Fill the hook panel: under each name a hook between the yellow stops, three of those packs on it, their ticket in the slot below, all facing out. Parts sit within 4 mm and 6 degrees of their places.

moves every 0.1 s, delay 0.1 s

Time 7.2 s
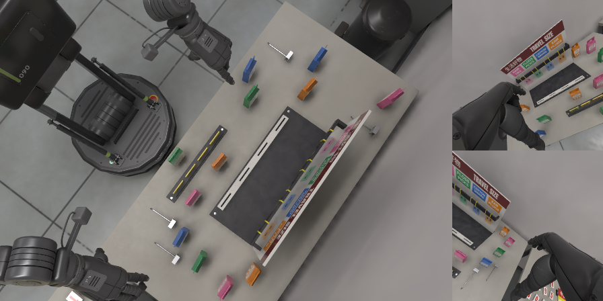C583 R443706214500600500584500446096t515488623i521606624m504606625r487607622l472604602e344677218 L492716329500600500416500554072t515512623i516395624m506457574r490460566l479461560e469669422

B542540495
B545543494
B547546494
B549547494
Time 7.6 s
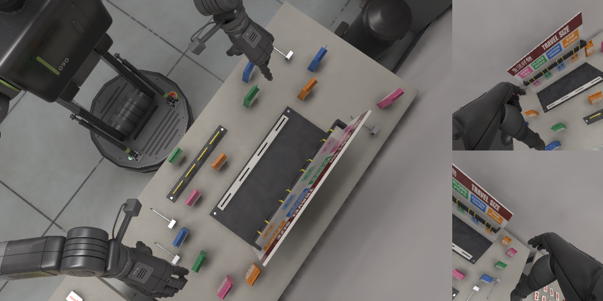C583 R466707217500600500584500445096t515488623i521606624m504606625r487607622l472604602e366677223 L517716332500600500416500555072t515512623i516395624m506457574r490460566l479461560e494668425

B551549494
B553550493
B553550493
B551549494
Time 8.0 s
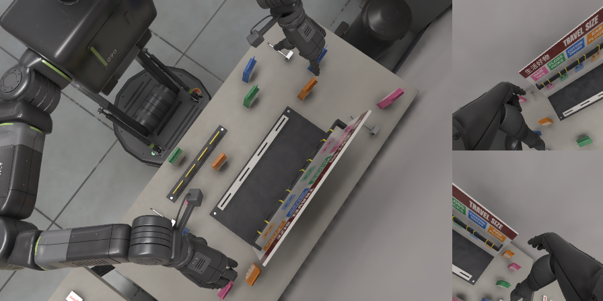C583 R494707221500600500582500443096t515488623i521606624m504606625r487607622l472604602e393677229 L547716335500600500418500557072t515512623i516395624m506457574r490460566l479461560e525668428

B550548494
B548546494
B545543494
B542541495
